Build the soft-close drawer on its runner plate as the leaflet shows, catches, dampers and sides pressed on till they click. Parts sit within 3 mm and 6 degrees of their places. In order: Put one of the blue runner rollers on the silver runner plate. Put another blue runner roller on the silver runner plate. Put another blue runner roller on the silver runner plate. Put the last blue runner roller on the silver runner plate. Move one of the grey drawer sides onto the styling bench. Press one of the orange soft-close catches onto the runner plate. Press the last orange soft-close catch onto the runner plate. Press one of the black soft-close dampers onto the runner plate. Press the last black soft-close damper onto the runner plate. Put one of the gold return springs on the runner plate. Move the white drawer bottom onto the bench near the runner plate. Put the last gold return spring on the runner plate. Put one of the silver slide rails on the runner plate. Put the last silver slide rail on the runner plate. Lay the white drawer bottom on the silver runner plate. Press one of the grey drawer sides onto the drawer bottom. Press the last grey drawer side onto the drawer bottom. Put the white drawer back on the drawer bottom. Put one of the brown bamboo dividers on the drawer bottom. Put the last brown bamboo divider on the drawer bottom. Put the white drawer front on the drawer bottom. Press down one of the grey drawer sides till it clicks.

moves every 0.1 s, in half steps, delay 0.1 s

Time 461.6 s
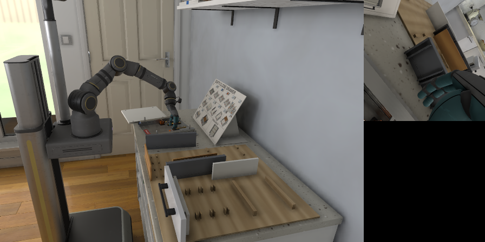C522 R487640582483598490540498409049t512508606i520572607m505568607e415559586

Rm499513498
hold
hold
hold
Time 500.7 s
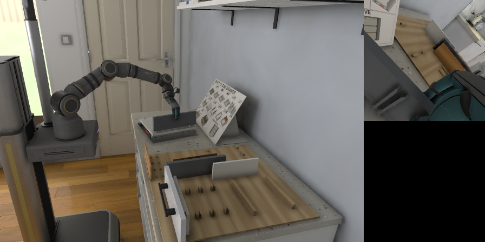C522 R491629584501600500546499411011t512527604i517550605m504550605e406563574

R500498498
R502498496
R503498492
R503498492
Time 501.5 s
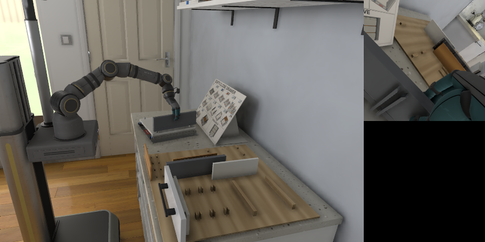C522 R491629583501600500546499411011t512527604i517550605m504550605e406563574

R498498502
R502498502
R504498502
hold
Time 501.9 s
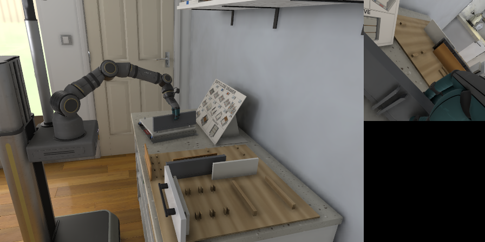C522 R491629584501600500546499411011t512527604i517550605m504550605e406563574

R502500500t501517494i500490497
R500502498
R500504498
R500506498
R500510498
R500498498
hold
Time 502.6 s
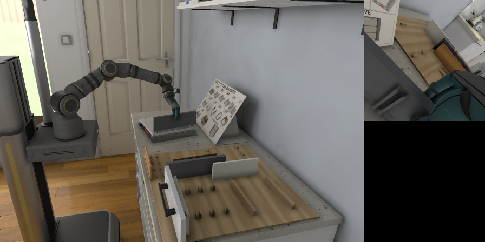C522 R491629584502600500546499411011t512527604i518550605m504550605e407563574

hold
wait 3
R500494498
R500490500
hold
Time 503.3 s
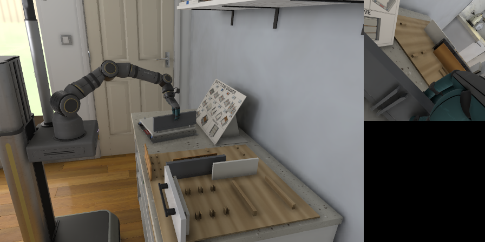C522 R491629584501600500546499411011t512527604i518550605m504550605e407563574

Rt502516495
hold
R500494498
hold
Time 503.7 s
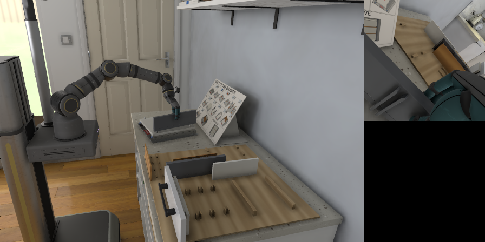C522 R491628584501600500546499411011t512527604i518550605m504551605e406563574

hold
hold
hold
hold
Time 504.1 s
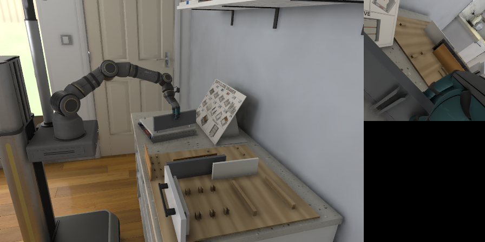C522 R491628584501600500546499411011t513527604i518550605m504551605e406563574

hold
R500498496502502502500
hold
hold
R502496498502502502500
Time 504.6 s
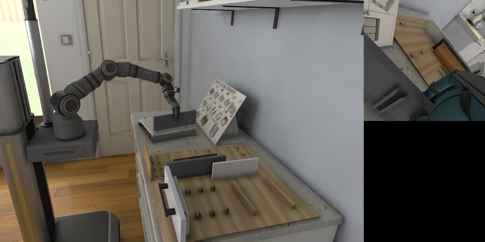C522 R491628584501600500545500411011t513527604i518550605m504551605e407563574

R502496498
R502496496502504502500
hold
hold
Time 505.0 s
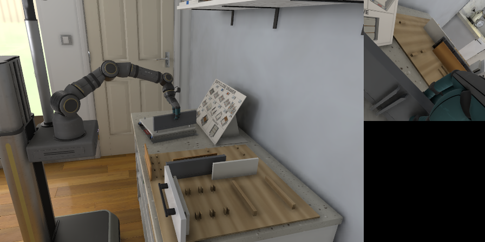C522 R491628583500600501544501410011t513527604i518550605m504551605e407563573

R500498498500502502500
hold
hold
hold
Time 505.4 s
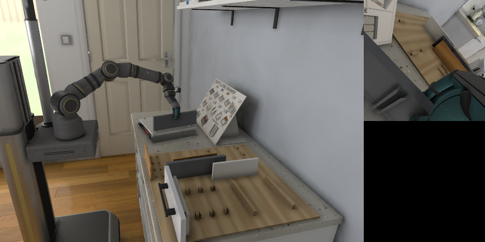C522 R491628583499600501543502410011t513527604i518550605m504551605e408564573

hold
hold
hold
hold
R500498498502500498500
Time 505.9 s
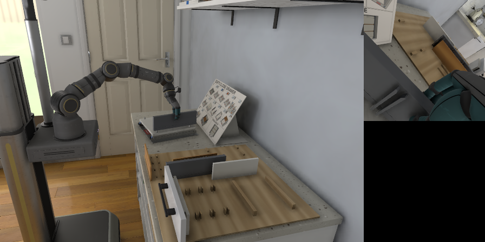C522 R491628583499600501543502410011t513527604i518550605m504551605e408564573

R500500498t503517494
hold
R500500498
R500502498
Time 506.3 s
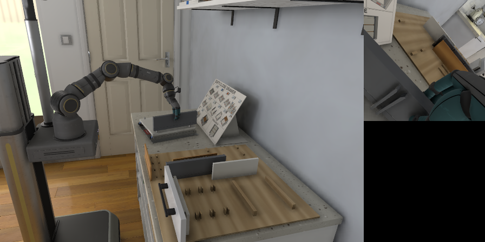C522 R491628583500600502543502410011t513527604i518550605m504550605e408563573

hold
R500502498
R500502498
R500506498
R500508498
R500496498
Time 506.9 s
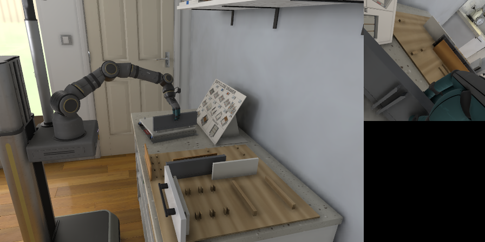C522 R491629583500600502543502410011t514527604i518550605m504550605e408564573

R500496498
hold
hold
hold
Rt501516494
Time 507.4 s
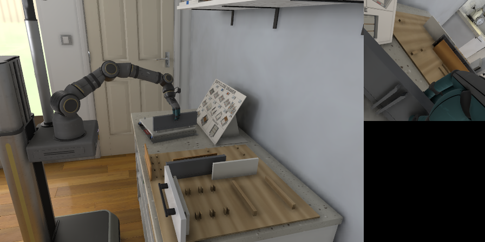C522 R491629583500600502543502410011t514527604i518550605m504550605e408564573

hold
R498498500
hold
R498498502
hold
R500498498
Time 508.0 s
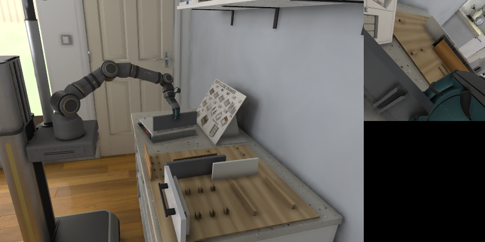C522 R491629584500600502543502410011t513527604i518550605m504550605e407564573

R502498496
R503498494
R503498492
hold
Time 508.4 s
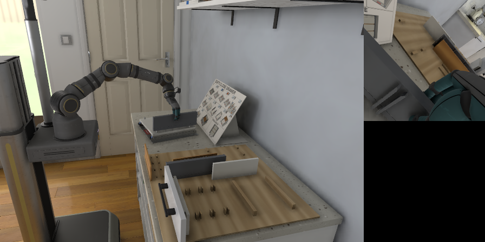C522 R491629583500600502543502410011t513527604i518550605m504550605e408564573

R499498494
R496498498
hold
R498498502
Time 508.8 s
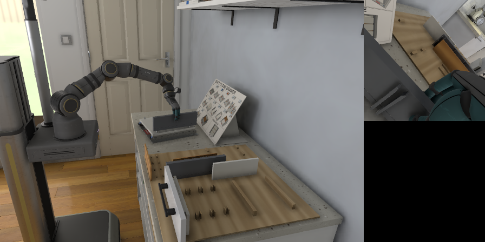C522 R491629583500600502543502410011t513527604i518550605m504550605e407563573

R502498502
R504498502
R504498502
R502500500t500516495
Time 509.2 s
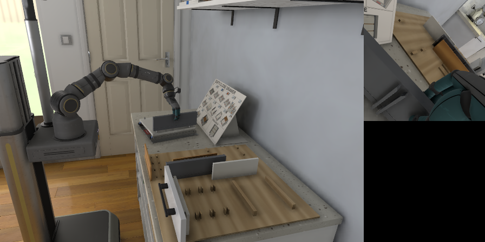C522 R491629583500600502543502410011t513527604i518550605m504550605e408564573

R500500498
R498504496
R498506498
R500510498
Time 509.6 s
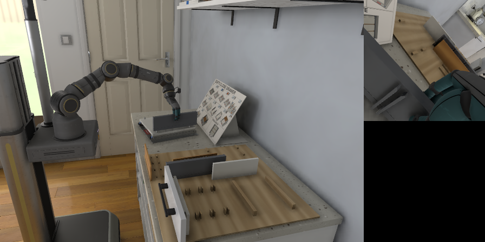C522 R491629583500600502543502410011t513527604i518550605m504550605e408564573

R500496498
R500496498
hold
hold
hold
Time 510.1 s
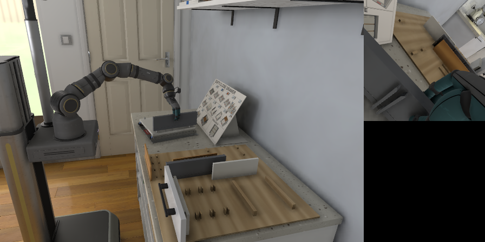C522 R491629583500600502543502410011t513527604i518550605m504550605e408564573

hold
R507486493
R515476488
R524476481
R530482479
R522492483
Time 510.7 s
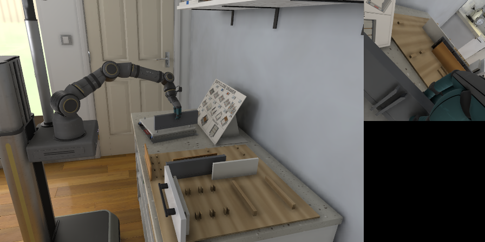C522 R493626582500600502543502410011t513527604i518550605m504550605e409564572

R515494490
R506496495
hold
hold
hold
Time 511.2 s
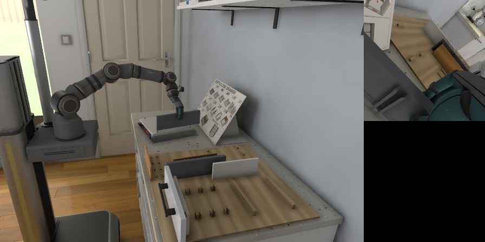C522 R496626580500600502543502410011t513527604i518550605m504550605e411565571

R489500505
R477502513
R470506515498498500500
R472508515
R479506508
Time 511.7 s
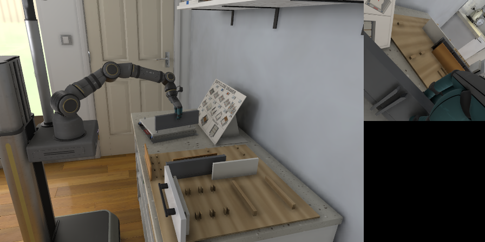C522 R493627582500600502543502410011t513527604i518550605m504550605e409564572

R489502505
hold
hold
hold
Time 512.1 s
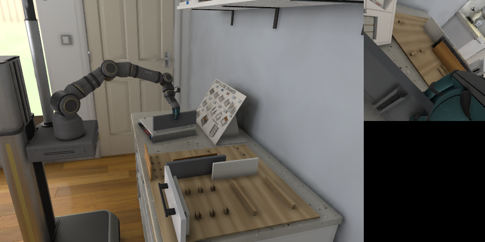C522 R491628583500600501544501410011t513527604i518550605m504550605e407563573

hold
R500498498
hold
R500500498
R500502498
hold
R500502498
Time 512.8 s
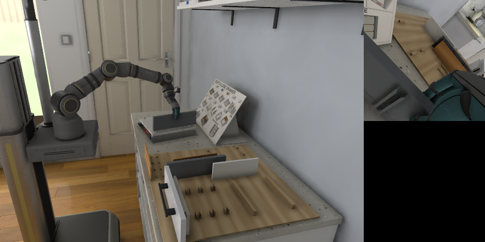C522 R491628583500600501544501410011t513527604i518550605m504550605e407563573

hold
R500500498500502500500
R500502498
R500502500
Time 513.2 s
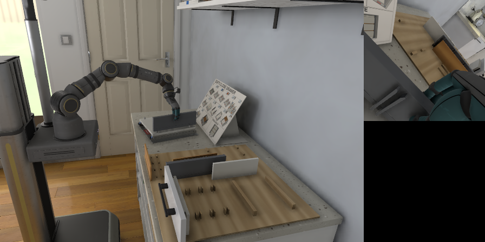C522 R491629583500600501543501410011t513527604i518550605m504550605e407563573

R500506498
R500496498t502517494
R500496498
hold
hold
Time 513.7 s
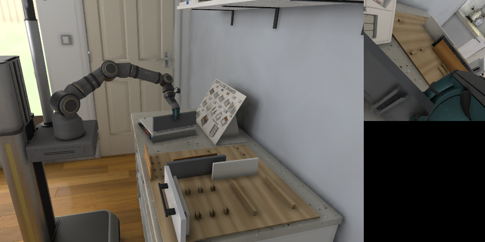C522 R491629583500600501543501410011t513527604i518550605m504550605e407564573

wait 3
R500498500
hold
R498498502
hold
R500498500
R502498496
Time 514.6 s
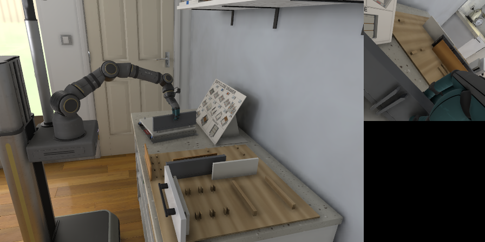C522 R491629584500600501543501410011t513527604i518550605m504550605e407564574

R503498494
R503498492
hold
R499498494
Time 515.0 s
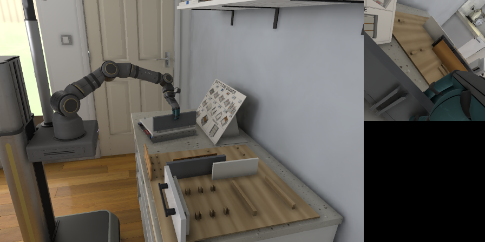C522 R491629583500600501543501410011t513527604i518550605m504550605e407564573

R498498496
R496498500
hold
R500498502
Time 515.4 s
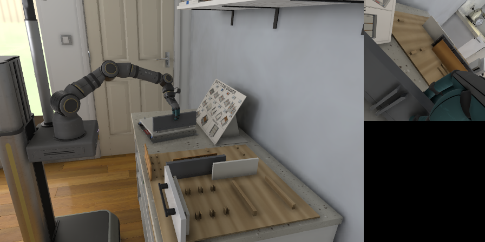C522 R491629583500600501543501410011t513527604i518550605m504550605e407563573

R502498502
R504498502
hold
R500500498
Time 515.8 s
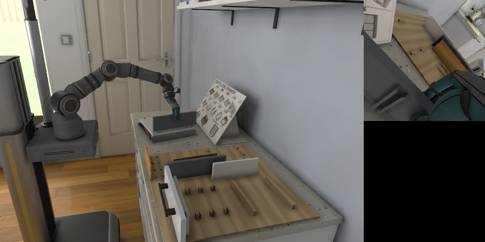C522 R491629583500600501543501410011t513527604i518550605m504550605e407564574

R500502498
R498506498
R500508498
R500498498
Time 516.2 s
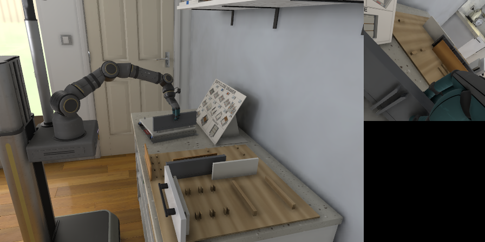C522 R491629583500600501543501410011t513527604i518550605m504550605e408564574

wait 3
R500498498
hold
hold
R500496498
R500492498
R500490498
hold
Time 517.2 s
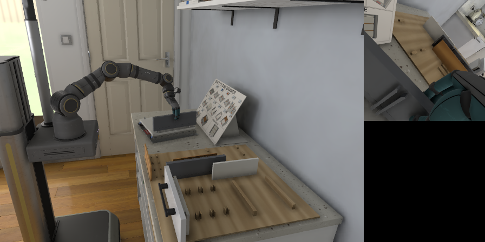C522 R491629583500600501543501410011t513527604i518550605m504550605e407564573

hold
hold
hold
hold
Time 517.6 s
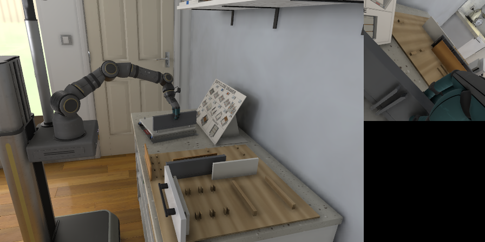C522 R491628583500600501543501410011t513527604i518550605m504550605e407563573

hold
R500498498500498500500
hold
R500500498
hold
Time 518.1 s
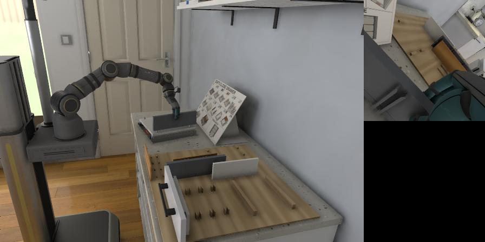C522 R491628583500600501543501410011t513527604i518550605m504550605e407563573

R500500498
R500502498
hold
R500504500
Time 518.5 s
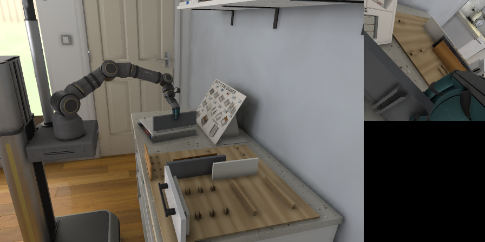C522 R491628583500600501544501410011t513527604i518550605m504550605e407563573

R500504500
R500508500
R500496498
R500496498
hold
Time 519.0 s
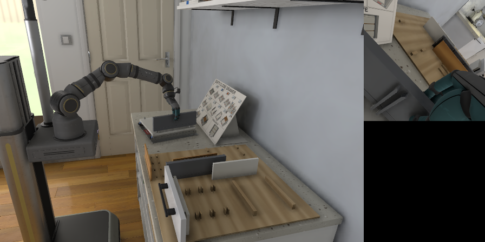C522 R491629583500600501544501410011t513527604i518550605m504550605e407564574

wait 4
R500498500
R498498502
hold
hold
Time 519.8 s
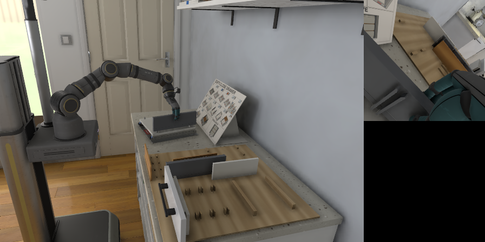C522 R491629583500600501544501410011t513527604i518550605m504550605e407564574

R500498498
R502498496
R503498494
R503498492
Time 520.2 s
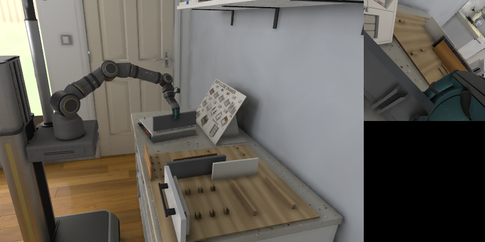C522 R491629584500600501544501410011t513527604i518550605m504550605e407564574

hold
R499498494
R498498498
R496498500
